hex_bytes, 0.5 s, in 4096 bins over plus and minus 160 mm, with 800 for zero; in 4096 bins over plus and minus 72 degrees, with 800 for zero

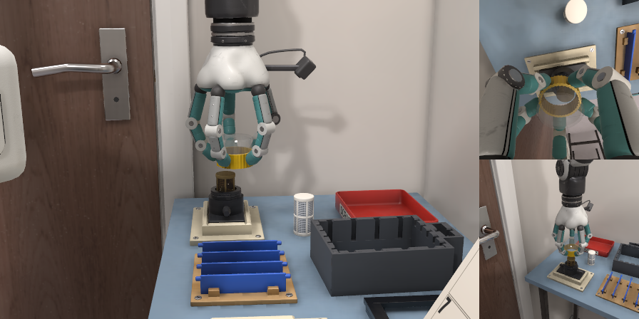R -9 196 836, 0 100 0, -89 0 -46, 46, tips 0 -30 146, 30 -10 146, 19 26 146, -17 25 146, -28 -9 146. Camera 307, 0 24 97, 100 1 0

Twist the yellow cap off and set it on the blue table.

8213A095F7FE8047D5CDE800800800800800800800800800800800800800800800
